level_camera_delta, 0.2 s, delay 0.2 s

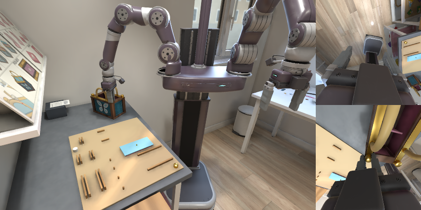R -281 438 927, 0 100 0, 15 0 99, 20. L 416 253 502, 0 100 0, -100 0 -1, 94. Base. Camera 578, 1 45 89, 100 -1 0

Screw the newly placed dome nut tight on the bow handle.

R500500500500604500497 L500500500500500500500 B500500500
